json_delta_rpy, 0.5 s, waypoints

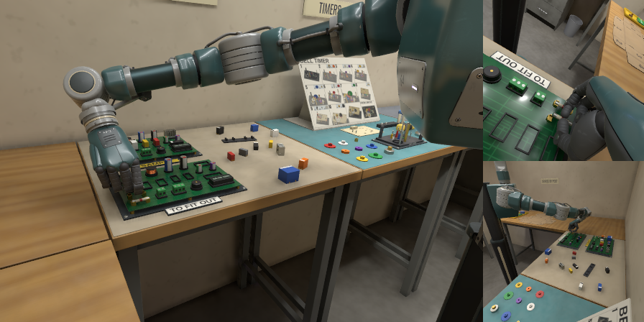R 544 -29 876, -12 -12 -99, -75 66 1, 0, tips 18 38 106, 19 55 108, 6 45 64, -10 41 58, -21 41 52. Base. Camera 204 438 1178, 24 -90 -38, -96 -27 5

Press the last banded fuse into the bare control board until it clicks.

{"arm": {"position": {"x": 1.5, "y": -0.5, "z": -4.2}, "rotation": {"roll": -0.8, "pitch": 0.7, "yaw": 0.9}, "thumb": {"thumb_x": -0.5, "thumb_y": 2.6, "thumb_z": -1.5}, "index": {"index_x": -0.2, "index_y": -3.0, "index_z": -1.5}, "middle": {"middle_x": 0.0, "middle_y": -0.2, "middle_z": 0.5}, "ring": {"ring_x": 0.7, "ring_y": -0.5, "ring_z": 0.3}, "little": {"little_x": 0.5, "little_y": -0.2, "little_z": 0.1}}, "base": {"forward": 0.0, "left": -0.1, "turn_left": 0.0}}
